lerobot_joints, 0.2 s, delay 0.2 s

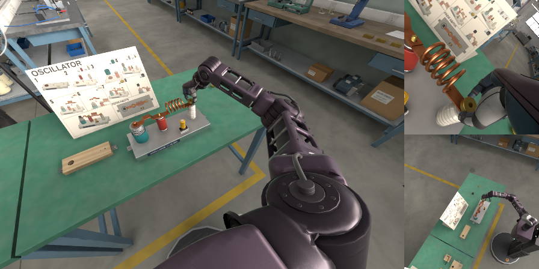R joints 55 52 -45 87 60 -67 11, 588 -278 974, 0 -1 -100, 97 23 0, 13, tips 13 21 105, 13 57 105, 5 37 56, -8 35 49, -18 34 45. Torso joints 692. Base. Head -32 52. Camera 114 -42 1406, 52 -33 -79, -53 -85 0
{"j1.pos": 55.1, "j2.pos": 51.7, "j3.pos": -45.4, "j4.pos": 87.1, "j5.pos": 60.4, "j6.pos": -67.5, "j7.pos": 11.3, "grip.pos": 16, "thumb_x.pos": 12.8, "thumb_y.pos": 21.3, "thumb_z.pos": 104.6, "index_x.pos": 12.9, "index_y.pos": 57.3, "index_z.pos": 105.2, "middle_x.pos": 5.3, "middle_y.pos": 36.9, "middle_z.pos": 55.9, "ring_x.pos": -8.1, "ring_y.pos": 34.7, "ring_z.pos": 49.5, "little_x.pos": -17.7, "little_y.pos": 33.9, "little_z.pos": 44.7, "t1.pos": 691.7, "forward.pos": 0.0, "left.pos": 0.0, "turn_left.pos": 0.0, "pan.pos": -32.1, "tilt.pos": 52.0}

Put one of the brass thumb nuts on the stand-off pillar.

{"j1.pos": 55.2, "j2.pos": 51.7, "j3.pos": -45.3, "j4.pos": 87.1, "j5.pos": 60.5, "j6.pos": -67.6, "j7.pos": 11.3, "grip.pos": 21, "thumb_x.pos": 13.1, "thumb_y.pos": 17.7, "thumb_z.pos": 104.5, "index_x.pos": 12.7, "index_y.pos": 60.5, "index_z.pos": 105.3, "middle_x.pos": 5.3, "middle_y.pos": 36.9, "middle_z.pos": 54.9, "ring_x.pos": -8.1, "ring_y.pos": 35.7, "ring_z.pos": 48.5, "little_x.pos": -18.2, "little_y.pos": 34.1, "little_z.pos": 44.1, "t1.pos": 691.7, "forward.pos": 0.0, "left.pos": 0.2, "turn_left.pos": 0.0, "pan.pos": -32.1, "tilt.pos": 52.0}
